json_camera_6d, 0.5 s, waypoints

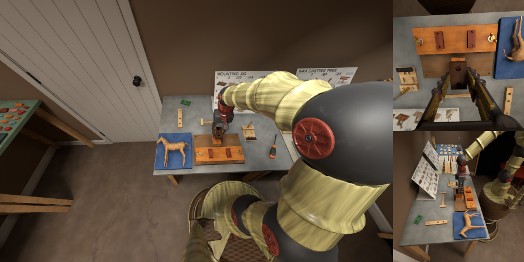R 131 3 773, 0 52 85, -100 3 -2, 43. Base. Head 0 58. Camera 802, 0 -52 -85
{"arm": {"position": [0.131, 0.003, 0.773], "rotation": [0.038, 0.852, -0.521, -0.999, 0.031, -0.022], "gripper": 0.043}, "base": [0.000, 0.000, 0.000], "head": [-0.003, 1.020]}

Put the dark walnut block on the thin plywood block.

{"arm": {"position": [0.131, 0.009, 0.781], "rotation": [0.038, 0.853, -0.521, -0.999, 0.031, -0.022], "gripper": 0.034}, "base": [0.000, 0.000, 0.000], "head": [-0.003, 1.020]}
